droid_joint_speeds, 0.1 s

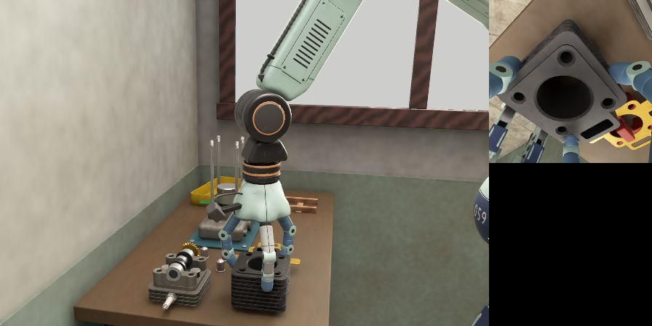R joints -13 49 94 -3 32 95, 509 117 65, -1 -1 -100, 17 -99 1, 86, tips 0 -57 146, 40 24 146, -42 25 146. Torso joints 299. Base. Camera 520 792 411, 2 -97 -25, -100 -3 1

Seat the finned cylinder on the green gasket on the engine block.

[0.00, -0.18, 0.06, 0.01, 0.12, -0.01, 0.50, 0.000, 0.000, 0.000, 0.000, 0.000, 0.000, 0.000, 0.000, 0.000, 0.000, 0.000, 0.000, 0.00]
